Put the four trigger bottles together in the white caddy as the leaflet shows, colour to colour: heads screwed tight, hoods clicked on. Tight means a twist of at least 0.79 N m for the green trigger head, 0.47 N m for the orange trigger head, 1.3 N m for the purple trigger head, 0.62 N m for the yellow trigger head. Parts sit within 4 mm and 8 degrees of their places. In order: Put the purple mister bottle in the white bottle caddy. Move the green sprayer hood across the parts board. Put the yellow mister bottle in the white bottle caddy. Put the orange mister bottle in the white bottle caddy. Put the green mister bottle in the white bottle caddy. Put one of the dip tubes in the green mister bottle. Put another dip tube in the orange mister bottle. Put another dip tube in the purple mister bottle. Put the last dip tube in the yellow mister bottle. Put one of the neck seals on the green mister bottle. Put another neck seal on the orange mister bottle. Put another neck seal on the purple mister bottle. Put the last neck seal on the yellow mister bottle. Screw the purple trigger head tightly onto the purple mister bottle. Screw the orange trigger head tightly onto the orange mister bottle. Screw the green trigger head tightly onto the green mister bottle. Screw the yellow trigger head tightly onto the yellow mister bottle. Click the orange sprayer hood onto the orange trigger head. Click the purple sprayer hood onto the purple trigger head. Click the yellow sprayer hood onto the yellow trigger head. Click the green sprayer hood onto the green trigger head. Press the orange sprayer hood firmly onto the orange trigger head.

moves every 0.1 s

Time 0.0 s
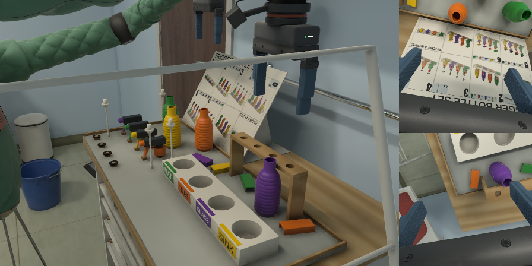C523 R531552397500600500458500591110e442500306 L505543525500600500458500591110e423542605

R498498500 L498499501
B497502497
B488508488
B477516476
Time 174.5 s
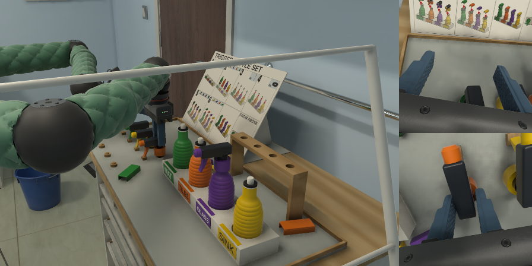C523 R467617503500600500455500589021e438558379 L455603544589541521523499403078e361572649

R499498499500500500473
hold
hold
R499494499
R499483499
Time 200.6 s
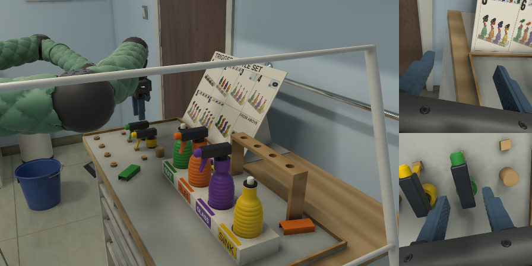C523 R449608535500600500455500589044e441553408 L450603583589541519521499402078e317568665

R507516502
R503516501
R500515499
R499511499500500500500
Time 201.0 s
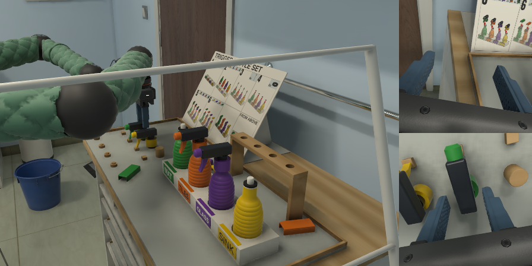C523 R451615536500600500456500590044e441557409 L450603583589541519521499402078e317568665

hold
hold
R499498499
hold
R499498499500500500460
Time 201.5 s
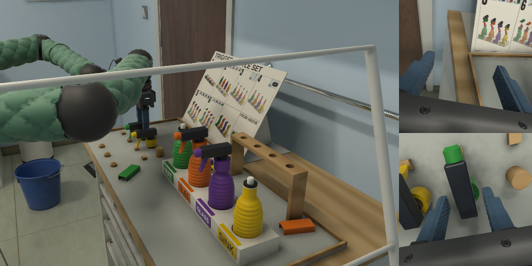C523 R451617536500600500456500590044e441558409 L450603583589541519521499402078e317568665

R499498499500500500460
R499498499500500500460
R499498499500500500463
hold
hold
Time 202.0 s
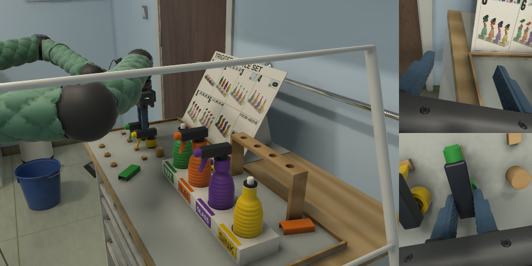C523 R451616536500600500456500590021e441558410 L450603583589541519521499402078e317568665

R499493499
R499482499
R501470495
R504462489 L499498499
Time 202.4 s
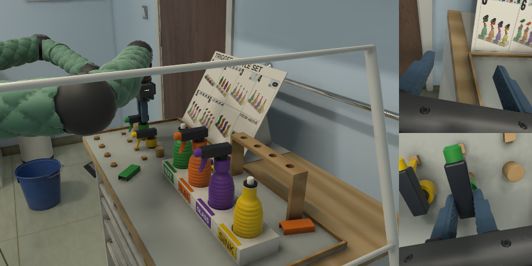C523 R451608535500600500456500590021e441555409 L450603583589541519521499402078e317568665

R509461480
R516463470
R520470462
R523474457
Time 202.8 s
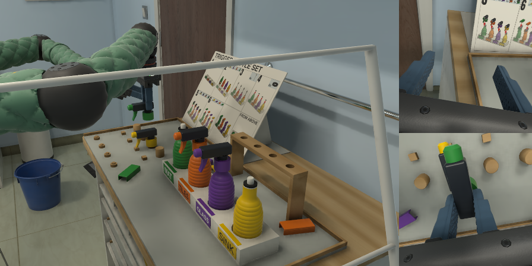C523 R458594522500600500456500590021e440548399 L450603583589541519521499402078e317568665

R523478456
R523481456
R524481455
R524481455e494495471
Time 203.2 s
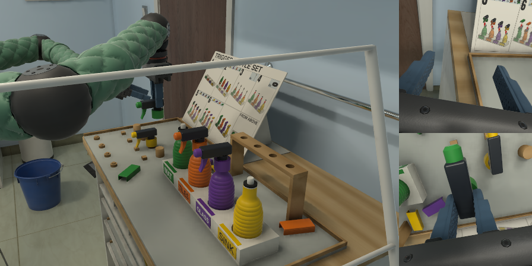C523 R468587503500600500456500590021e437546383 L450603583589541519521499402078e317568665

R524481455e493494472
R524481456e493496474
R524482455e493498476
R524481455e492497476
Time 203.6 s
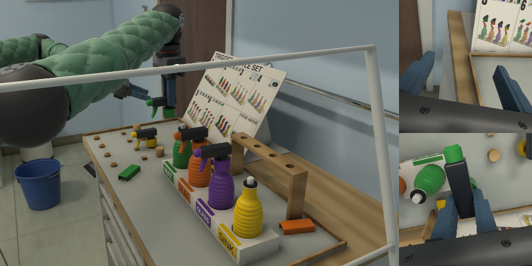C523 R478579485500600500456500590021e433543369 L450603583589541519521499402078e317567665

R523483455
R524484455
R521491461
R514502472
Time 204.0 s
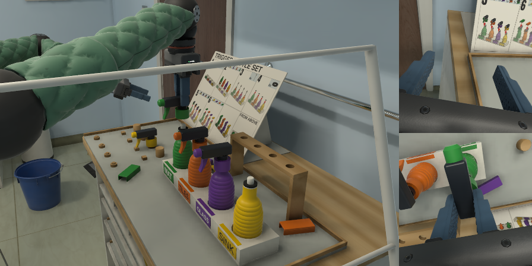C523 R487575468500600500456500590021e429542359 L450603583589541519521499402078e317567665

R507507485
R502504494
hold
hold
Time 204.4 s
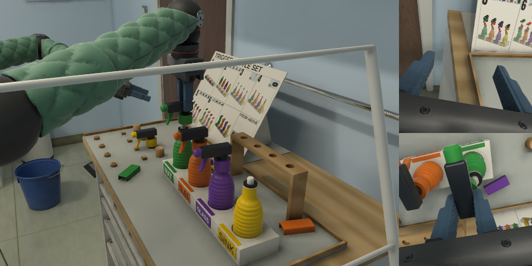C523 R489577465500600500456500590021e428543356 L450603583589541519521499402078e317568665

hold
R496501504
R493503510
R494508509
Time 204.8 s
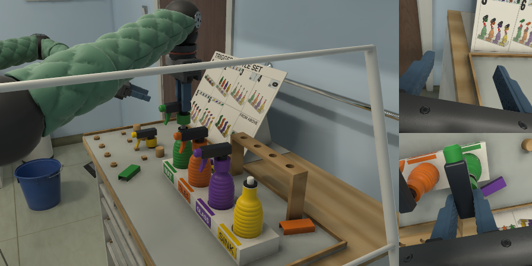C523 R487578468500600500456500590021e429544358 L450603583589541519521499402078e317568665

R496510504
R498507499
hold
R499499498
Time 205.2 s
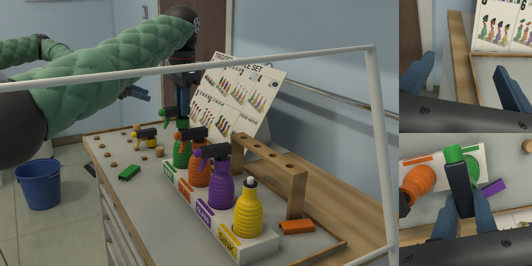C523 R487581469500600500456500590021e429545358 L450603583589541519521499402078e317567665

hold
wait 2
R499500499
R499502499
R500503499
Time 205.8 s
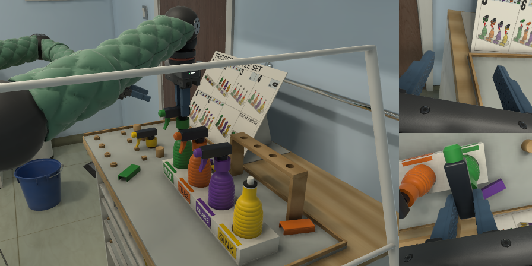C523 R487582469500600500456500590021e429545358 L450603583589541519521499402078e317568665

R499504499
R499504499
R499504499
R499503499
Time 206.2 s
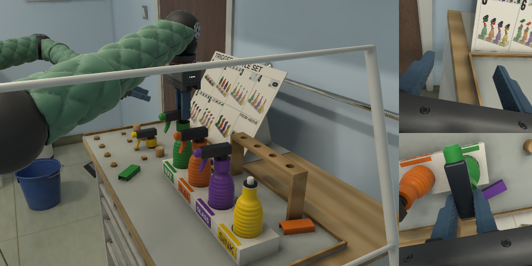C523 R487584469500600500456500590021e429547358 L450603583589541519521499402078e317568665

R499504499
R499504499
R499504499
R499503499
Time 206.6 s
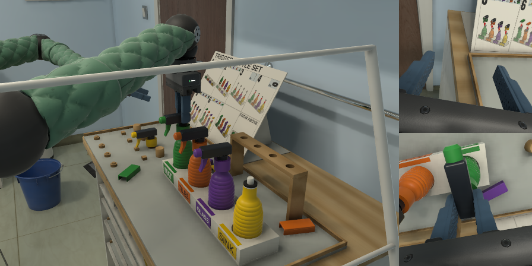C523 R487586469500600500456500590021e429548358 L450603583589541519521499402078e317567665

R499499499
hold
hold
hold
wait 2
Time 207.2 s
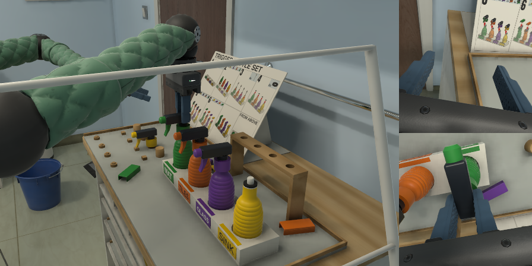C523 R487586469500600500456500590021e429548358 L450603583589541519521499402078e317568665

R499504499 L500498485
R499508499500502500500 L500498470
R499508499500511500500 L502498455
R500509499500524500500 L503499448
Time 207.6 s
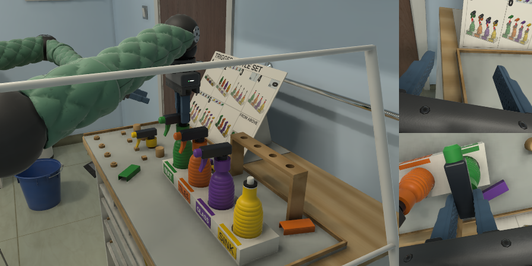C523 R487586469500600500461500592021e429548358 L451602572589540519521499402078e327569663

R500509499500539500500 L503499443e562503481
R499508499500551500500 L502498442
R499508499500555500500 L502497444
R499508499500557500500e501500503 L502498443
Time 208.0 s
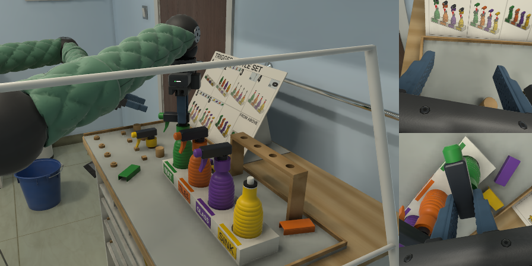C523 R487586469500600500525500597021e429547358 L451602549589541519521499402078e352570653

R499508499500558500500e501498503 L502498443
R498508499500558499500e501500502 L502498442
R499508499500558499500e501501502 L502497442
R499508499500557500500e501500503 L502498443501499500500
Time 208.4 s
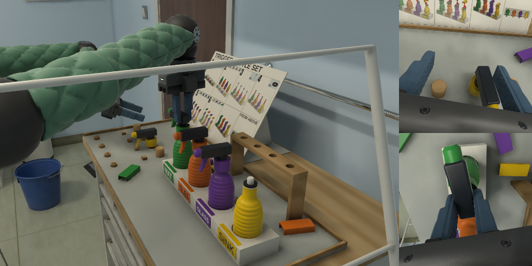C523 R487586469500600500588500548021e429544357 L452602525589541519521499402078e378572637

R499508500500557500500 L504498444
R499508500500558500500 L506498443
R499508499500557500500 L508498445e545504449
R499508499500556500500 L509498446e541502448
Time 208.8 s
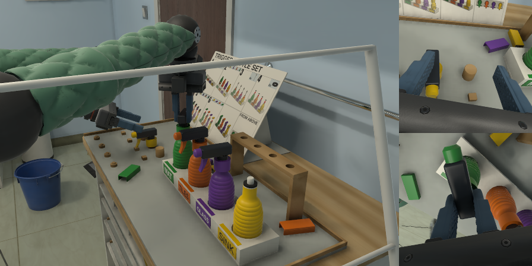C523 R487586469500600500595500469021e428542358 L454602502589540521522500403078e399574616

R499507500500558500500 L513498445
R499507500499557500500e501498504 L516498446
R499507500499557500500e501497504 L520498448
R499507499500557500500e501498503 L521499452
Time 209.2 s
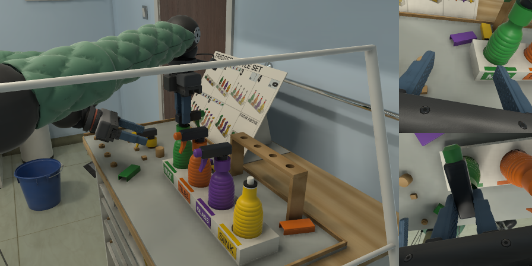C523 R487586469500600500543500410021e428539358 L461602479589541521523500403078e413575593

R499507500499558500500 L522500459
R499507500499558500500 L521500469
R499507500499556500500 L519501484
R499507500499557500500 L518503496
